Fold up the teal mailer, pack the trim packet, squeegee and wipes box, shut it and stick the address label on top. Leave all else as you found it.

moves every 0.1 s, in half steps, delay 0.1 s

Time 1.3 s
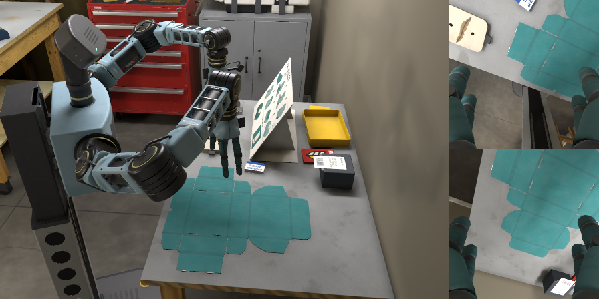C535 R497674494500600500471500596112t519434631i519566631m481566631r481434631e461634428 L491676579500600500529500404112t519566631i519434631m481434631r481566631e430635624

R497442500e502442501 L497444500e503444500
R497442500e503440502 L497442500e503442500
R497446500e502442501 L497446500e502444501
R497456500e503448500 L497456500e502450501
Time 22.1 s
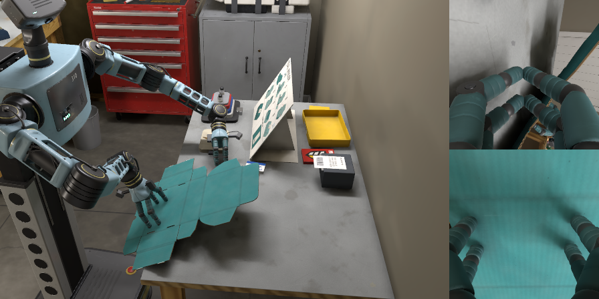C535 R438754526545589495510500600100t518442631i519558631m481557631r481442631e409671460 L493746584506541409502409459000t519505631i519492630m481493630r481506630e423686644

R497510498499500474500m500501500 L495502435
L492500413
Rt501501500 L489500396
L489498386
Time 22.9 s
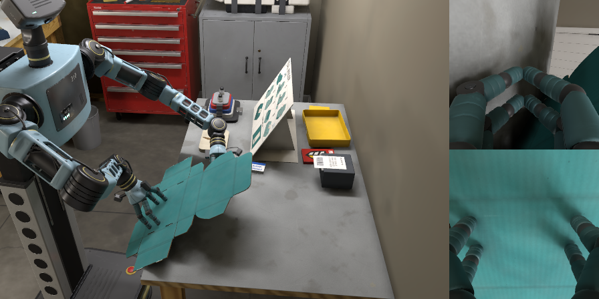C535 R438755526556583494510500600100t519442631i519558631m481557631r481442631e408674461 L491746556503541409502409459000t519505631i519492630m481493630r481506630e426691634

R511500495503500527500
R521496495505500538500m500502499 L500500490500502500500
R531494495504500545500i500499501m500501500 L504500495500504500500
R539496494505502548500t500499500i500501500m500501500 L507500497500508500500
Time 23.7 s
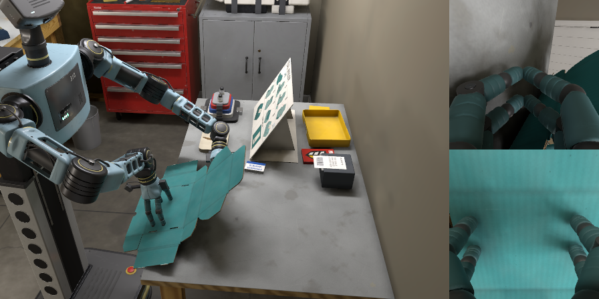C535 R443753525520598498510500600099t519442631i519558631m481561630r481439630e411667460 L491746551498541409500409459000t519505631i519492630m481493630r481506630e429691627

R528514496504502535500m500495502r500504502e514504528 L500496497506508505500
R518514496502500524500r500506502
Rm500494502r500506502
Rr500507503
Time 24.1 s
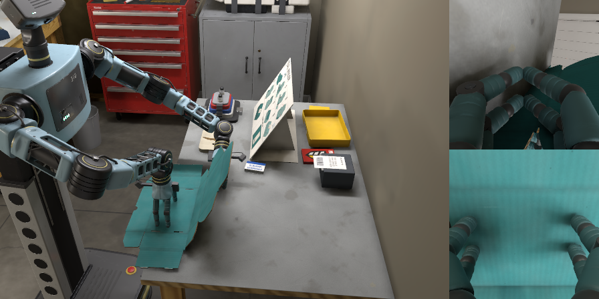C535 R447753525502600500510500600100t519442631i519558631m481561630r481438630e413666463 L491746551493543410500410457000t519505631i519492630m481493630r481506630e431689625

Rt499500501m500493503r500508503
Rr500509503
Rm500492503r500510503
Rm500492502
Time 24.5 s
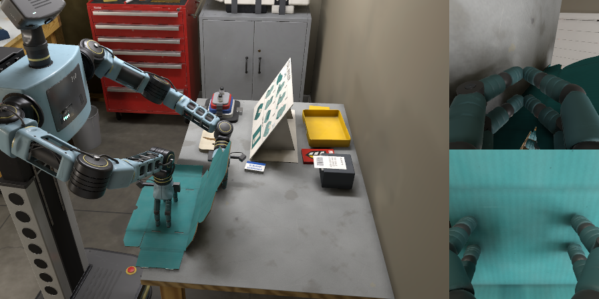C535 R447753525500600500510500600101t519441631i519558631m481560631r481439631e413666464 L491746551493543410500410457000t519505631i519492630m481493630r481506630e431689625

Rt499501500r500510502
Rm500491501 Lr500498499
L490498497505502504500m500503499
R501512498m500491501r500510501 L472494494509508509500
R501514498 L461490492511512513500
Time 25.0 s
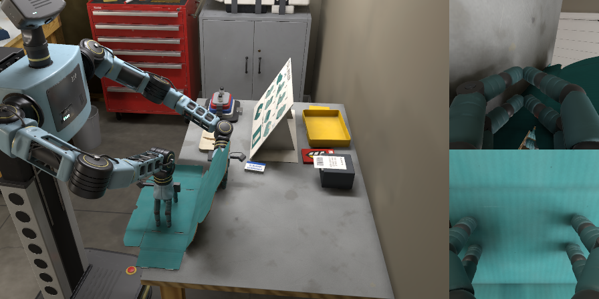C535 R447753525500600500510500600101t519442631i519559631m481558631r481441631e413666464 L491746551492544411501410456000t519505631i519492630m481493630r481506630e431689625

R502514497 L461488489512510518500
R504514498 L465488487513506517500e508482513
R505512496t499502501 L469486485512502511500
R505512496500502493500r500508502 L470484483511502498500
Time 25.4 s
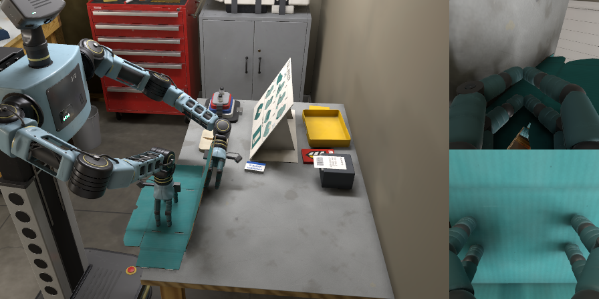C535 R447753525500600500510500600101t519441631i519558631m481557631r481443631e413666464 L485744549483548414506413450000t519505631i519492630m481493630r481506630e431688627

R502510497498502479500 L467484484511502485500
R498508496496500465500i500499500 L464484481510502475500
R495506496495500449500t499503501m500496502r500505502 L460488483512500474500
R490506497495500442500t499503500m500498501r500502501 L457494481511500478500
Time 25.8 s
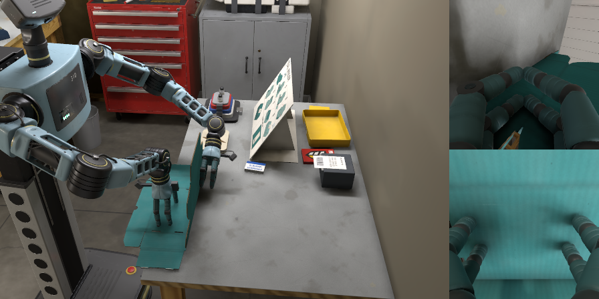C535 R447753525511599498510500599103t519441631i519560630m481553632r481448632e413666463 L480742547486554417500416445000t519505631i519492630m481493630r481506630e430685634

R488506499496500438500t499504500i500497501m500504499r500495499 L457500481509500487500r500497499
R487508498496498438500m500506498r500493498 L460504483507500493500
R486508499495498439500t499504501i500495502 L463508490
R487510501495498439500 L465512494m500503499
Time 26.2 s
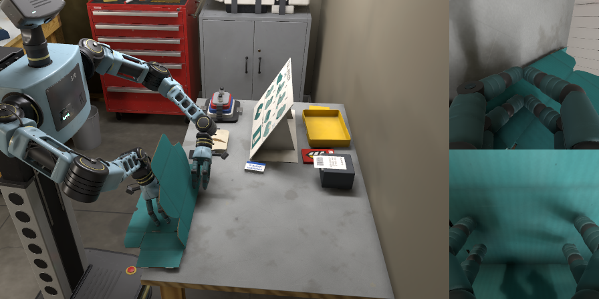C535 R446751525542591495511500599104t518441630i519561630m481556631r481445632e411666460 L474741545491560420493420441000t519505631i519492630m481493630r481507630e429683639

R487510501495498442500t500504502e494542518 L466516500
R489512502495498449500i500493502m500501500 L470518501
R493512500497498463500i500493502 L474518501
R496512499498498476500i500492503 L482516502
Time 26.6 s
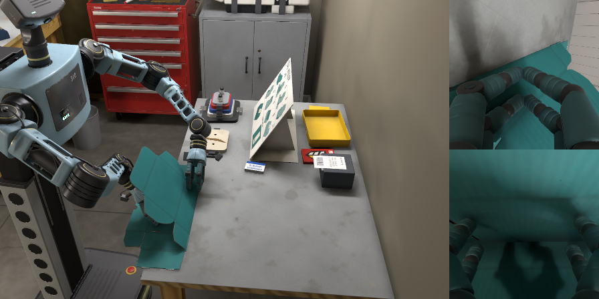C535 R444751525567574493511500599104t517441631i519561630m481558631r481443631e410672462 L469743545491560421493420440000t519505631i519492630m481494630r481507630e427683642

R498512499t502505502i500492503
Rt502506502 L490510500
Ri500492503
Rt503507502
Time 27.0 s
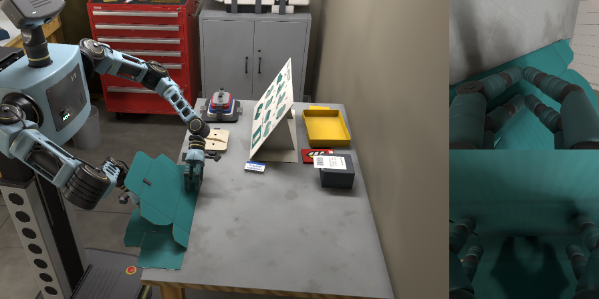C535 R444750525572569494510499600104t517440631i519560631m481558631r481443631e409674463 L468744545491561421492420440000t519505631i519492630m481495630r481507631e427683642

Ri500491502
Ri500491502 L491508499499498502500m500501499
Rt503508502
Ri500490502 Lr500497498
Rt503509502
Rt504509502 Lm500500499
Ri500489503
R505514496501502506500t504510502 L498504499
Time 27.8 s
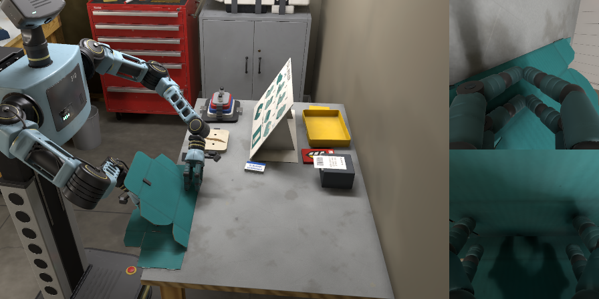C535 R444750525572569494509500600104t518440631i519560630m481558631r481443631e410674463 L468744545490561421492421440000t519505631i519492630m481495630r481508630e427683642

R508514496501502516500 L507496497
R511516495504502532500t503510502 L521490495
R516520495506502554500t503510502 L534484495
R521522495507502572500i500489503 L546484498494498501500r500497499
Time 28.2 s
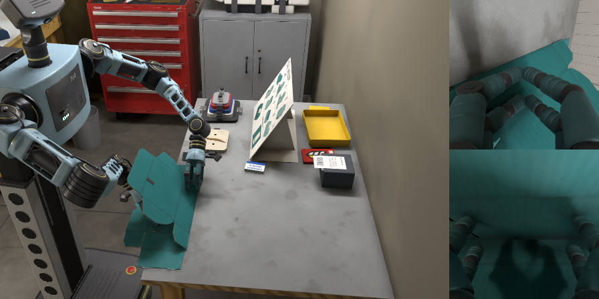C535 R445750525564576494509500600102t519441631i519559631m481558631r481443631e410672462 L469743545490561421493421440000t519505631i519492630m481494629r481508630e427683642

R524524495507502582500t502510502i500488503 L553488506492498501500
R522526496509502583500i500487503 L554496514489498509500
R521526498510504579500 L551504518487498518500r500497499
R517524500510504561500i500485503 L545508516490498525500
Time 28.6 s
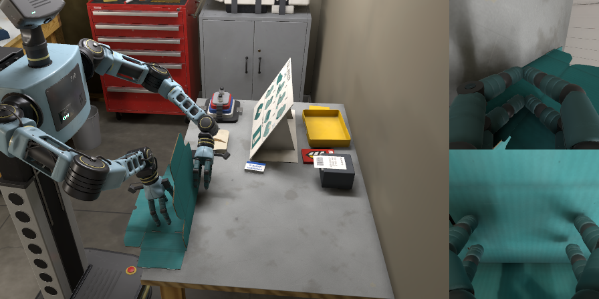C535 R447752524524597497509501600102t520443631i519561630m481558631r481443631e412665461 L477741546489557419495418443000t519505631i519492630m481494629r481507630e429684638

R510520503508504540500t501508502i500484503 L536510511491498526500
R504516501505502521500t500508502i500484503e507506517 L526508509493498520500m500502499r500497499
hold
hold
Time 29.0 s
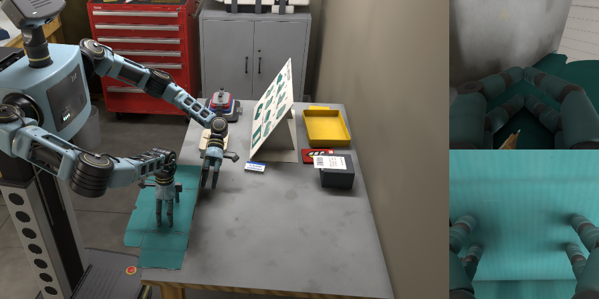C535 R448753524500600500509500600100t521442631i519558631m481558631r481442631e413666465 L483743548483551416506415447000t519505631i519492630m481493630r481507630e431686631

Rt499509502 Lm500503499
Lr500497499
Rt499509502
Rt498509502
Rr500500501
Rt498509502m500500501
L501502498
Rt498508502
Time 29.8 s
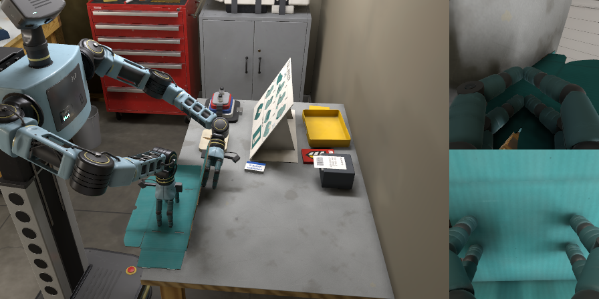C535 R448753525500600500510500600099t519442631i519557631m481558631r481441631e414665465 L483743548483550415507415448000t519505631i519492630m481493630r481507630e431686630

Ri500489502r500501500
Lr500496499
Rt499507501i500490502
Ri500491502m500500499
hold
Rt499506501 L499500504t500499499i500503499m500503500r500497499
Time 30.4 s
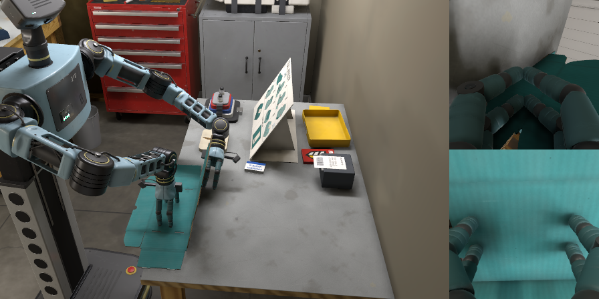C535 R448753525500600500510500599097t518443631i519556632m481558631r481442631e414665465 L483743548483550415507415448000t519505631i519492630m481493630r481506630e431686629

R498514499i500492502 L507502535501498498500t500512503i500491503m500490503r500510503e498492516
Rr500501500 L515504568501494496500t500537504i500466504m500466504r500534504e493488534
Rt499505501i500493502 L524502596504494488500t500546502i500451501m500451501r500550501
L526496608507496483500t500542497i500457498m500457498r500544498
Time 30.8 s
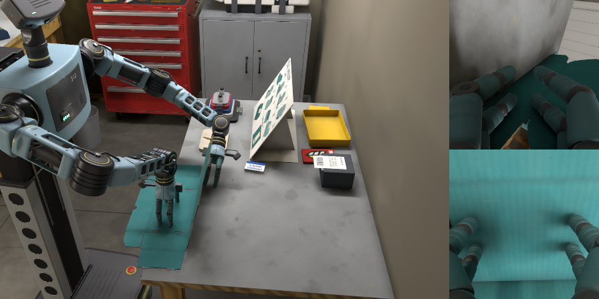C535 R448753525500600500510500599097t518444631i519556632m481558631r481442631e414665465 L485744554485551415507415448035t519527635i519476634m481477634r481523634e431686632

L520490601508500481500t500524496
Rt500504501 L513488588510500483500r500512497
Ri500494501 L508490577509500484500t500503499i500489497
Ri500495501 L504486572512504484500i500491497m500498500
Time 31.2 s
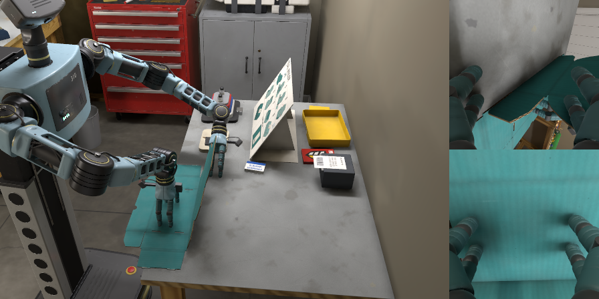C535 R448753525500600501510499599097t518443631i519556632m481558631r481442631e414665465 L488742570491556418500417444097t519559631i519445632m481443631r481558631e428683641

L497470572525526466500t500499500
R498512499t500504502 L490452575543552447500i500499499
R500506497i500496502 L485438578558570431500i500502501
R500498497t499503502i500497502r500502501 L482436576562582424500i500503501m500501500
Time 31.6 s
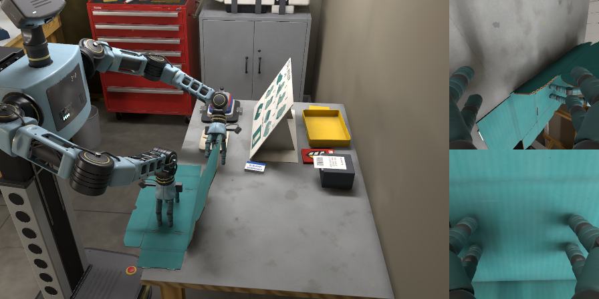C535 R448753525500600500510500600097t519443631i519555632m481558631r481441631e414665465 L488738582492569428474429435103t519558631i519439630m481441631r481558631e426677649

R498486496i500498501 L485450558551594426500
R501478496 L489468536538606434500e507462510
R511478488t500501500i500499500r500499500 L493480517528616441500e514476495
R523484482t501498499i500503499 L493488510523620445500
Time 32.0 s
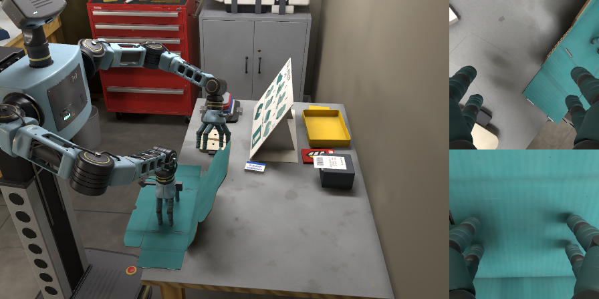C535 R449751524500600500510500600092t518446633i519554633m481558631r481443632e414664464 L486731591494588454421467448101t519558631i519441631m481442631r481558631e424668656

R532492473t501497498 L494490505522622446500
R537496470500498500500i500504499 L494494505520622448500
R539498469t500498499 L500502500520624455500
R537500470 L506510492519626464500
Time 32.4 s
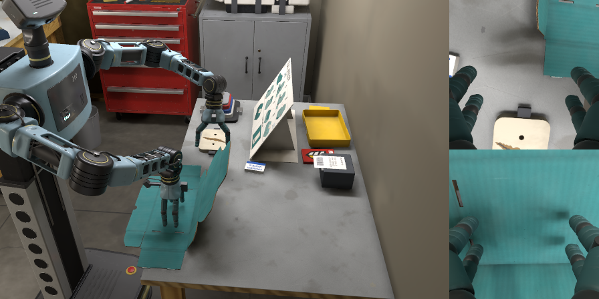C535 R454750521500600500509500600098t519443631i519557632m481558631r481442631e414663463 L485730593496595469400498508101t519558631i519441631m481442631r481558631e426665655

R526508477 L512518487520628472500e541504451
R515516486 L516524482519630477500e543502444
R505522494 L517526480520630480500
R500522497 L516526482520630480500
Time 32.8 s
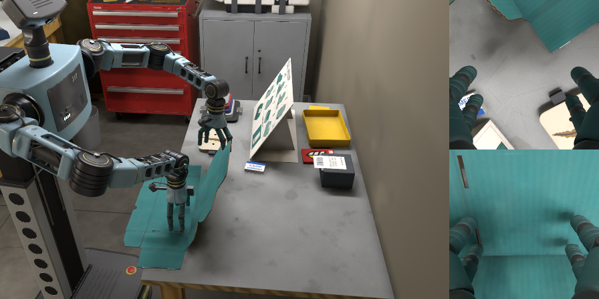C535 R458751517500600500509500600100t518442631i519558632m481558631r481442631e413664464 L487733592494598483430508571101t519558631i519441631m481442631r481558631e431666649

R498520499 L516526482520630480500
R497516500 L515524483520624480500
L512518487515592486500
R497512500500498500500i500500499r500501500
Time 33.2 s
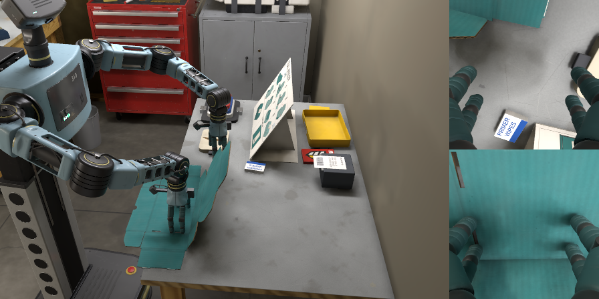C535 R459753517500600500509500600100t518442631i519558631m481558631r481441631e413665464 L490737589498600497493503600101t519558631i519441631m481442631r481558631e435667642

L504504495505522496500
hold
R497512498m500501501r500502500 L498500499
hold
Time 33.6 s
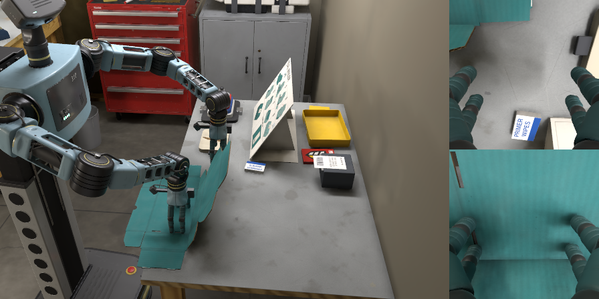C535 R459753518500600500509500600101t519441631i519558631m481558631r481441631e414665465 L491738589500600500508500600101t519558631i519441631m481442631r481558631e436667640

R500512497t500501501 L500504497
R508512496500500500500t500501501i500501501r500502501 L507524483500502500500
R518512496500502500500r500502501 L508544469500504500500
R518512496 L476544468
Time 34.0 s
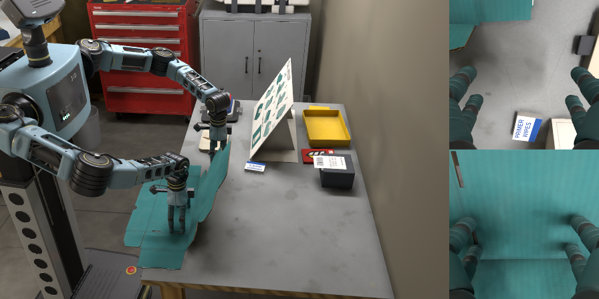C535 R459753517500600500509500600101t519441631i519558631m481558631r481442631e414666465 L491740587500600500509500600101t519558631i519441631m481442631r481558631e437667639

R515512496 L434530475e489506519
Rt499502500 L402512481
Rm500499500 L390504482
L392502471
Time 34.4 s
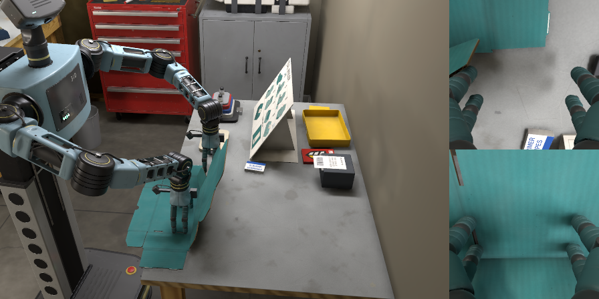C535 R461753517500600500509500600102t519441631i519559631m481559631r481442631e414666466 L482744584501600500510500600100t519558631i519442631m481442631r481558631e436669639

Rt499502501i500499500m500498500 L403502457
Rr500502501 L423502439
L441504428
Ri500499500 L464506417
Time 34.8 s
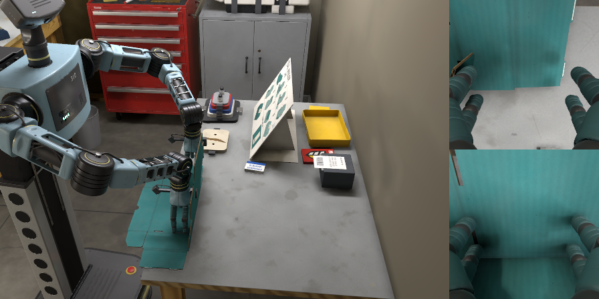C535 R461753517500600500509500600101t519441631i519559631m481559631r481441631e414666466 L467745577501600500510500600099t519558631i519443631m481442631r481558631e433670643

Rt499503501m500498500 L483508414
L501510420
L513512431m500497499
Rr500503501 L514508453m500496499
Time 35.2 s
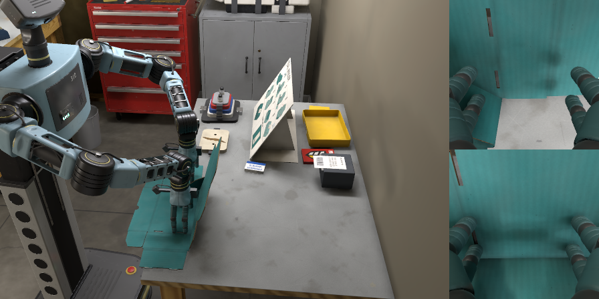C535 R461753517500600500509500600101t519441631i519559631m481559631r481441631e414666466 L464746564500600500510500600100t519558631i519442631m481445632r481558631e437673634

Ri500498501m500498501 Lm500496499
Lm500496499
hold
Rt500503500m500497501r500503500
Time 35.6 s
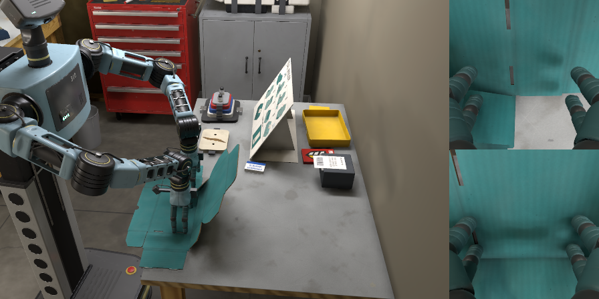C535 R461753517500600500509500600101t518442631i519559631m481559631r481442631e414666466 L466747560500600500510500599100t519558631i519442631m481442631r481558631e438675628

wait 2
Rt499504501i500497501
Lm500499500
Rm500496501r500503501
hold
Ri500496501 L497500500
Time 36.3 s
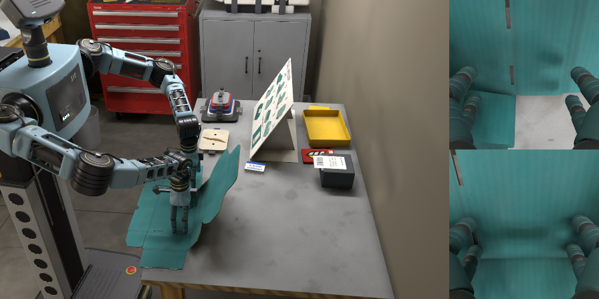C535 R461753517500600500509500600101t519442631i519559631m481559631r481442631e414666466 L466747560500600500510500599100t519558631i519442631m481441631r481558631e438675628

L484494515e498490520
L468486531m500500501
Rr500504501 L454478550
Rm500495501r500504501 L443474562497500500500m500501500
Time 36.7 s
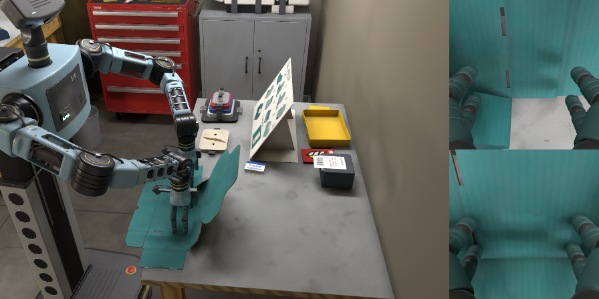C535 R461753517500600500509500600101t518442631i519559631m481559631r481442631e414666466 L463746562500600500510500599100t519558631i519442631m481440631r481558631e438674631

Ri500496501r500504502 L425482579483500503500m500501500
Rt500504502i500495501 L407494591466500505500
Rm500495502 L393512600450500508500
L384526602439500510500
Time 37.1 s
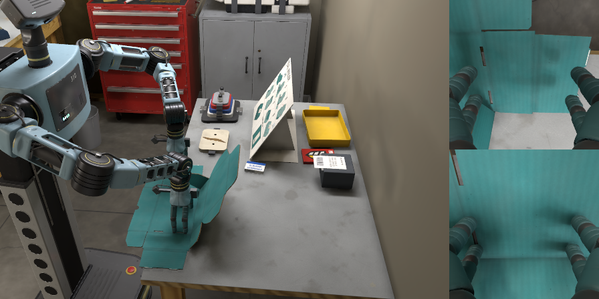C535 R461753517500600500509500600101t518442631i519558631m481558631r481442631e414666466 L451743575500599489510511599100t519558631i519442631m481441631r481558631e430671647

L380536598431500510500
L387538591430500508500
Rm500496501 L420526566448498504500
Rt499505501i500497501 L459514539
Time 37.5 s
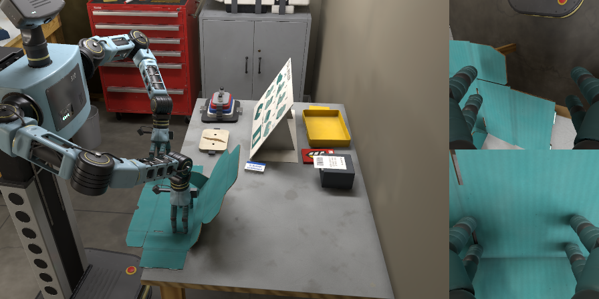C535 R461753517500600500509500600100t519442631i519557631m481558631r481442631e414666466 L432749589494589455510546588100t519558631i519442631m481441631r481558631e407662670

hold
hold
hold
Ri500497501
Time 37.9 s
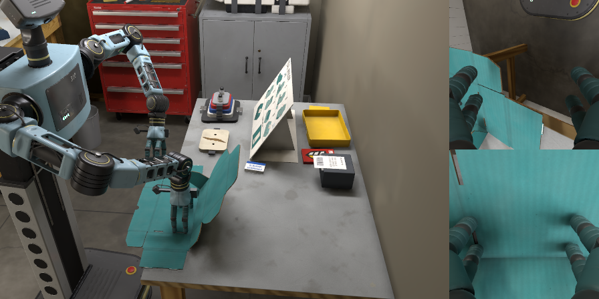C535 R461753517500600500509500600099t518442631i519557631m481558631r481442631e414666466 L429750592495585447509553584100t519558631i519442631m481441631r481558631e400658673

R498512496 L500504500497500500500
R490512497500504500500t500504500i500498501 L502526504489500502500
R480512498r500504500 L505550511480500503500
R477512498 L507570515475500504500
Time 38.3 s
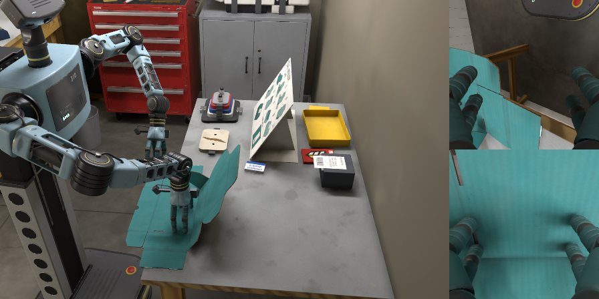C535 R461753517501600500510500599099t518443631i519558631m481558631r481442632e414666466 L429752593494583445508556583100t519558631i519442631m481441631r481558631e400658673

R478512499502502501500 L505580516472500502500
L504588505474498501500
R490512497r500502501 L501592488478498499500
Rt501502501m500496500 L498572462e526564467
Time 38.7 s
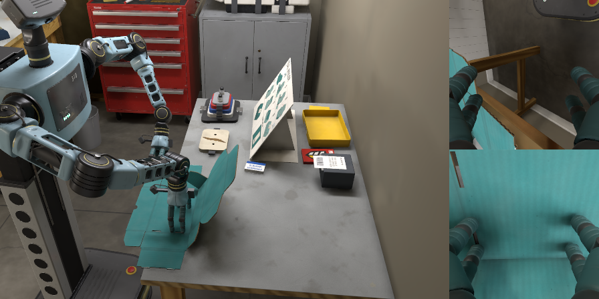C535 R459753517501600500511500599099t518444631i519558631m481558631r481443631e413666464 L430764594492574433507568573100t519558631i519442631m481441631r481558631e403665671

Rt501501501 L493540441e527546470
L494496444498500499500e525512483
Rr500501501 L493462458
Rt501501501m500499501 L495436469506500499500
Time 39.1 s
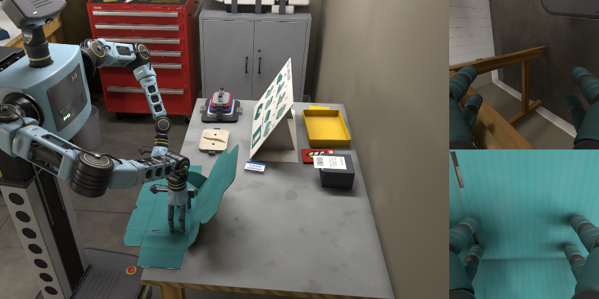C535 R459753517500600500511500599099t518443631i519558631m481556631r481443631e413666464 L430770587493571430507571570100t519558631i519442631m481442631r481558631e406673666

L496424472513500499500
Rt501500500r500501500 L494418464521500498500
Rt501500500m500500501 L493422458530502497500m500499499
Rm500501500 L492430447537500497500
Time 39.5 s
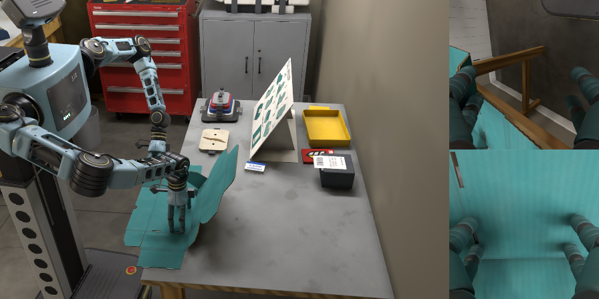C535 R459753517500600500511500599099t518443631i519558631m481556631r481443632e413666464 L429759582493576435507565575100t519558631i519442631m481443632r481558631e408666668

Rr500500499 L495444439541500495500
Ri500498500r500499500 L496460433545498493500
Rt502499500m500501500 L499476430547498492500
L500492436550498492500m500497499
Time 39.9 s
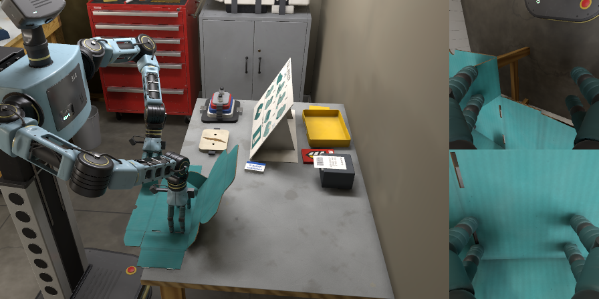C535 R459753517500600500511500599099t518443631i519557631m481556631r481443631e413666464 L428751573493588453509547588099t519558631i519442631m481444631r481558631e414665665

Rm500502499 L499504440550498492500
Rt501499500i500499500 L498510452545498493500e577534398
L497514463539498494500
Rm500502500 L498510476m500498500
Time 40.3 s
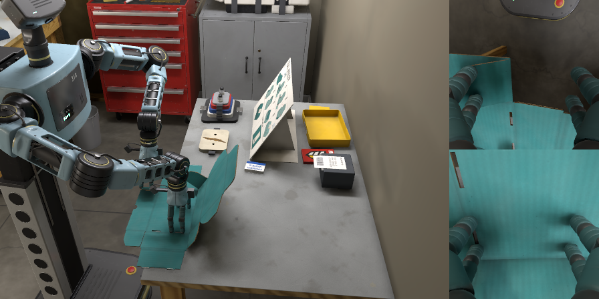C535 R459753517500600500511500599099t519442631i519557631m481557631r481442631e413666465 L428751565497597477510523597100t519558631i519442631m481442631r481558631e427671651

Rm500502500 L497506488514500498500m500499500
Ri500500501m500502500 Lm500501501
Rt500499500 L497502498
Rr500499500
